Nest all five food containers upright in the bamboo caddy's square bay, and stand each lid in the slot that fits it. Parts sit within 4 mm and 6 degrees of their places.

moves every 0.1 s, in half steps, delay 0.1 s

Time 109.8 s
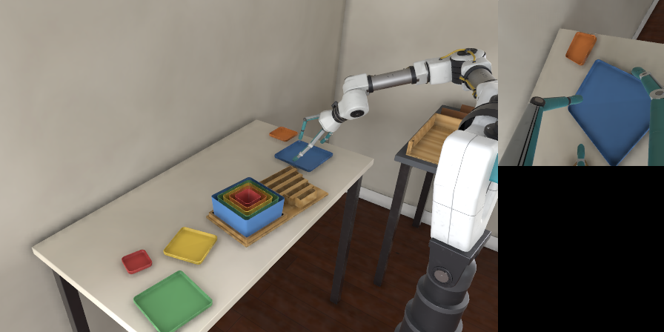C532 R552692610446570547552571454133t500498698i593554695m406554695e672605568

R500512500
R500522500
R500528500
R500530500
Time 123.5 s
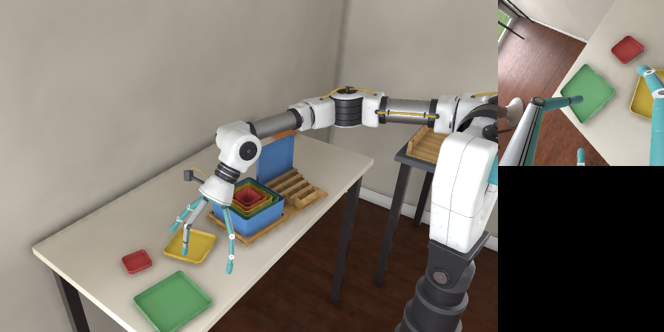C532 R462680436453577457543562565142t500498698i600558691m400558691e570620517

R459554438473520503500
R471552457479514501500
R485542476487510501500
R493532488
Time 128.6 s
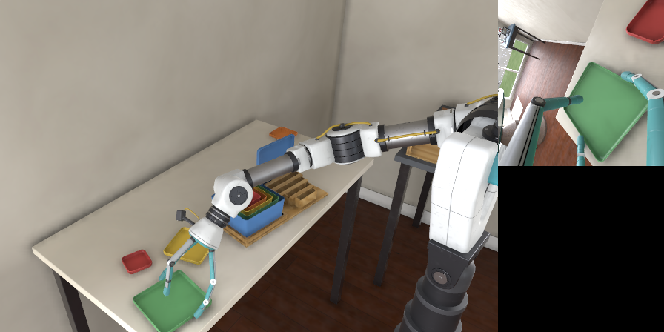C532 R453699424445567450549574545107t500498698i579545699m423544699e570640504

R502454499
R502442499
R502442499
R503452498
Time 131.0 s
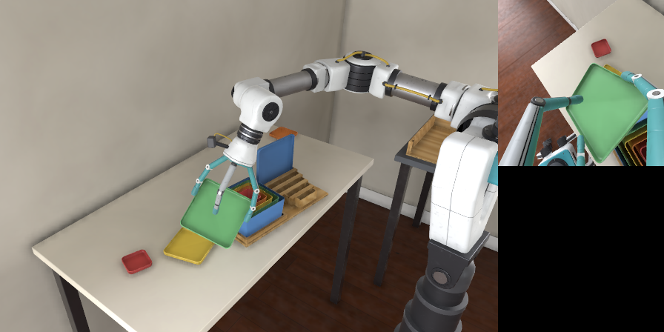C532 R482664461462590479519530593107t500498698i578545699m423544699e578597531

R563468574543470497500
R564468575543470497500
R565470577544470498500
R566472579544472498500
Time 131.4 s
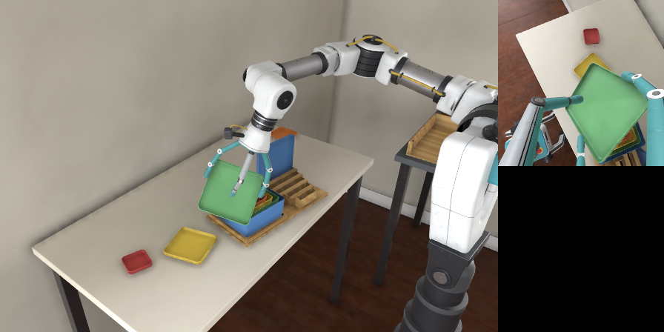C532 R492659474465593495504507600107t500498698i578545699m423544699e584587536

R566472579544472498500
R567474581543472497500e550440523
R567474583545470496500e553444524
R569474587545470496500e559446526
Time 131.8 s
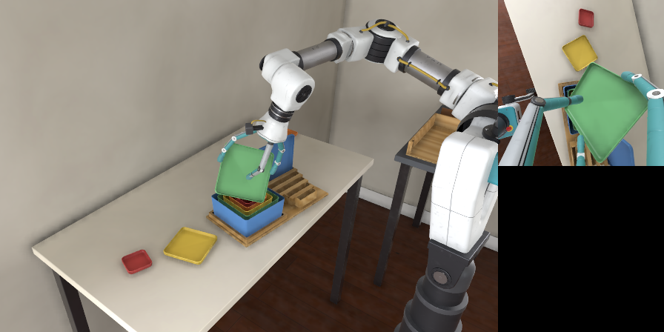C532 R502655488464593511488483598107t500498698i578545699m423544699e592578540

R571474590546470497500e565450528
R571474594544472498500
R574472598544472498500
R575472604543472497500
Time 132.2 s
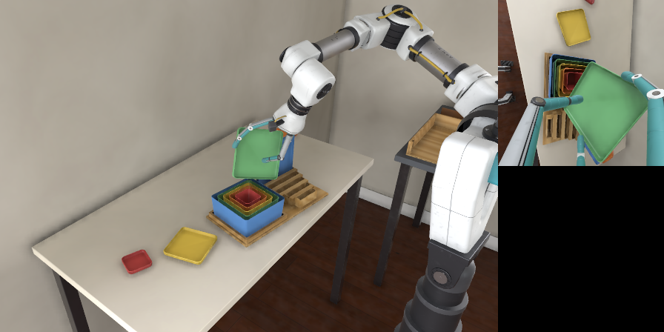C532 R515650507461587529470458586107t500498698i578545699m423544699e605568546

R577472607543472497500
R579474614543472497500
R580474615541474498500e615480541
R580478620538476497500e628486542
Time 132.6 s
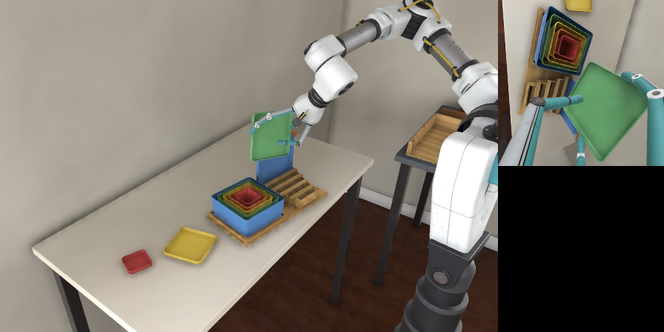C532 R525646523457581540459443571107t500498698i578545699m423544699e617564551

R577490615534478498500e626500539
R560532588525484498500e588522534
R540578555518490498500
R519618526509494499500
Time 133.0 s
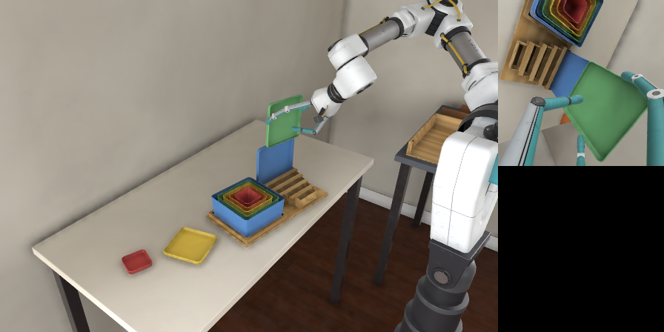C532 R537649542452573549451432554107t500498698i578545699m423544699e637565558

R505634508
R502632499
R501622494
R501602494e462554507
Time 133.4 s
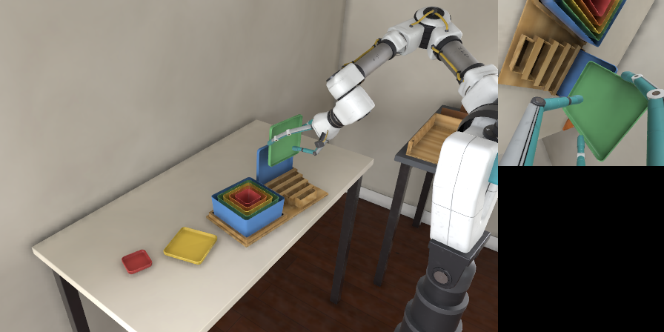C532 R538670544452572549450431552107t500498698i578545699m423544699e631576561

R501580494e474546507
R502556496
R502536496
R501520497
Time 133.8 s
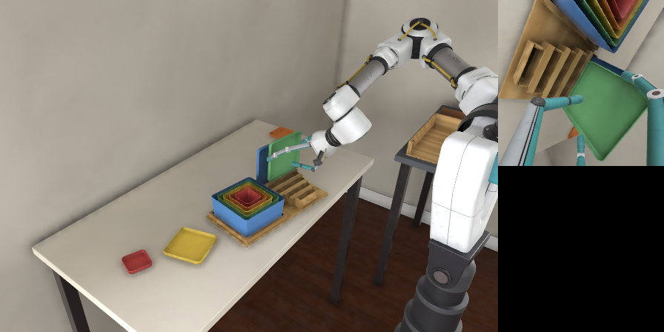C532 R538681544452572549450431552107t500498698i578545699m423544699e626583562

hold
hold
R501498497
hold
hold
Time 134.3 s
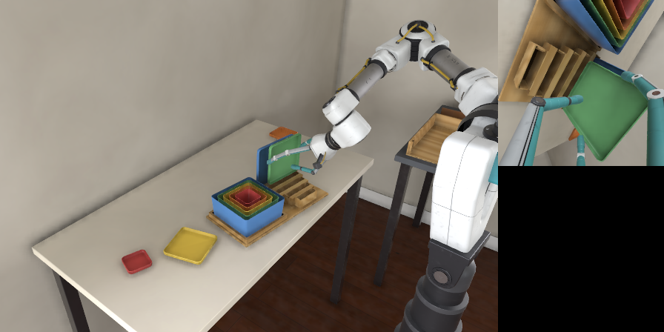C532 R538682544452572549450431552107t500498698i578545699m423544699e626583562

R500504496502500499500
R497510495502500496500
R496518493
R497522495
R500532496
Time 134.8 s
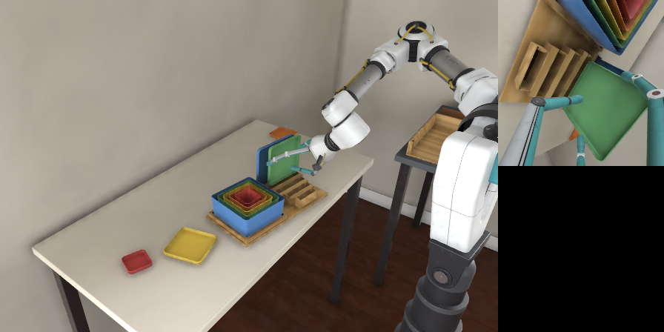C532 R537684543453572550449431552107t500498698i578545699m423544699e624584562

R501538497
R505540492
R509536487
R510528486
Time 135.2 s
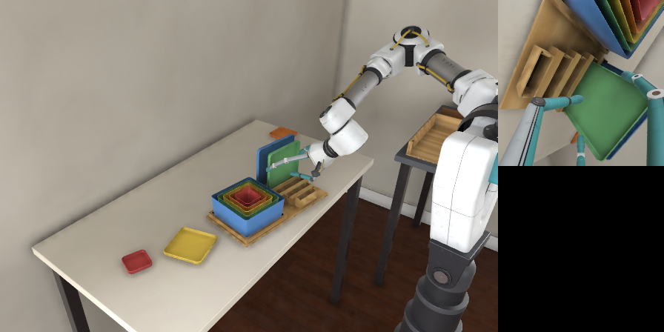C532 R537689543453573550449431552107t500498698i579545699m424544699e622588562

R510520486
R506512491
hold
R499502498
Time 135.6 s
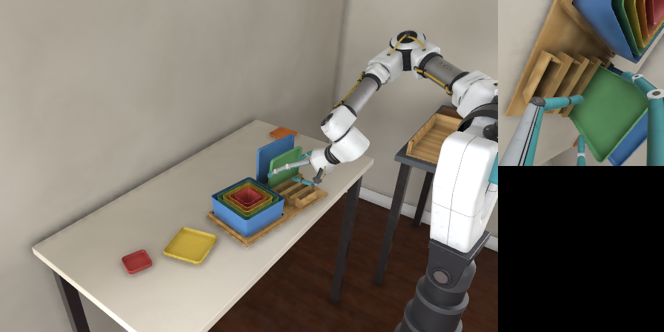C532 R539693542452572550449431552108t500498698i578546699m423545699e621591562

R495500503
R492500505
R492498505
R493498504
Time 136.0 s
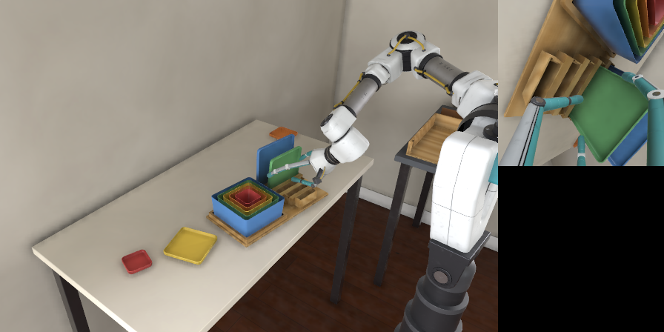C532 R538694542452572550449431552108t500498698i578546699m423545699e621591562

hold
hold
hold
hold
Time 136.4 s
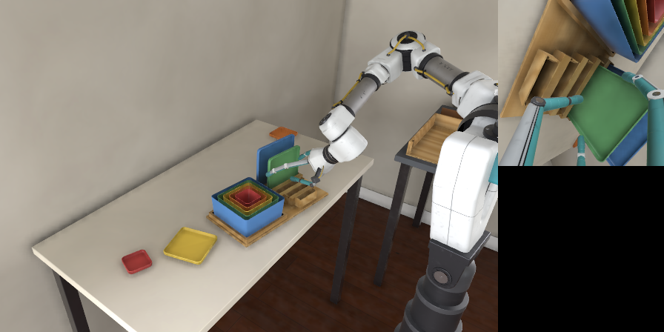C532 R537694543453572550449431552108t500498698i578547699m423545699e621591562

Ri507504499m495503500
hold
Ri507504498
Ri506503498m493503499
Ri503501499m494503499
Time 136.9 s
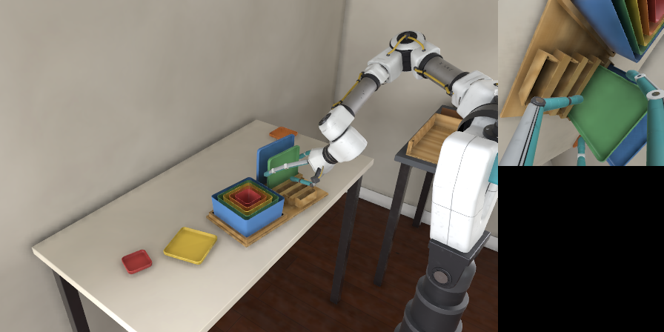C532 R537694543453573550449431552120t500498698i587551698m417549699e621591562

Ri501499500
hold
hold
hold
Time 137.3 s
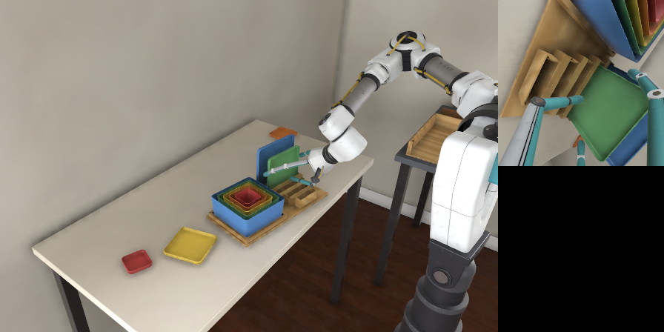C532 R537694543453573550449431552123t500498698i588551697m412551698e621591562

hold
hold
R500498496
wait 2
R509490485
R520478476
R524452471
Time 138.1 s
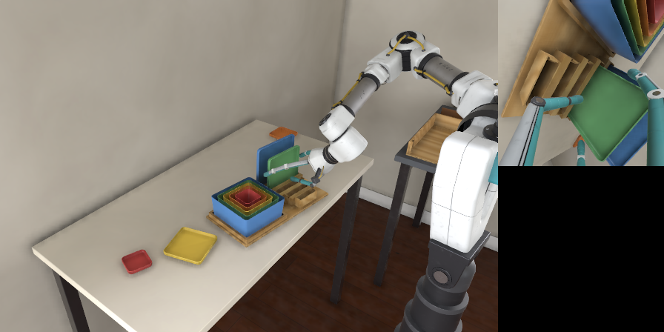C532 R538693542453573550449431552123t500498698i588551697m412551698e621591562

R521426473498500501500
R508398479495506503500e534436498
R492382476488514507500e532434494
R469382463480526513500e510444489
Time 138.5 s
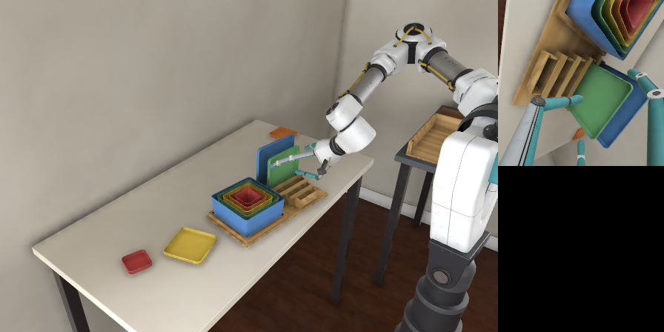C532 R541682539453573550451431554123t500498698i588551697m412551698e623585562

R446394444470534519500e481464481
R423416426463542523500
R406436415460548527500
R399456410457552529500
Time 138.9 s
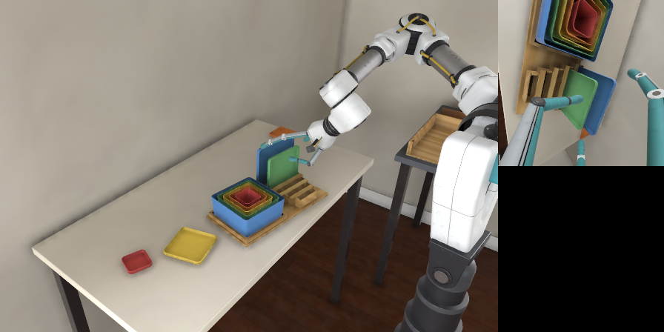C532 R532666530454576546469438572123t500498698i588551697m412551698e621578559

R395470408454554532500
R393480409450558534500
R391486410448560538500
R388492412446564539500
